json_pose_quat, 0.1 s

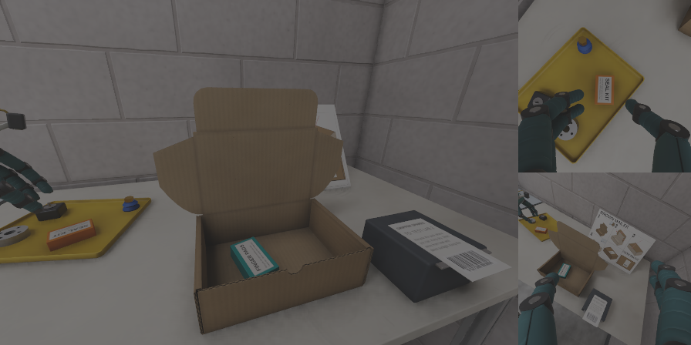R 398 -226 440, 72 38 -59, 63 -70 32, 126, tips 0 -75 146, 12 74 147, -12 74 147. L 524 404 111, 27 -30 -91, -75 -66 0, 58, tips 0 38 145, 12 -37 146, -12 -37 146. Base. Camera 201 -2 276, 94 -2 -35, -2 -100 0
{"right": {"position": [0.398, -0.226, 0.440], "rotation": [0.019, -0.804, -0.384, -0.455], "gripper": 0.126, "thumb": [0.000, -0.075, 0.146], "index": [0.012, 0.074, 0.147], "middle": [-0.012, 0.074, 0.147]}, "left": {"position": [0.524, 0.404, 0.111], "rotation": [0.085, 0.892, -0.401, 0.189], "gripper": 0.058, "thumb": [0.000, 0.038, 0.145], "index": [0.012, -0.037, 0.146], "middle": [-0.012, -0.037, 0.146]}, "base": [0.000, 0.000, 0.000]}

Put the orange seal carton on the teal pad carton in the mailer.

{"left": {"position": [0.530, 0.395, 0.091], "gripper": 0.059, "thumb": [0.000, 0.039, 0.145]}}
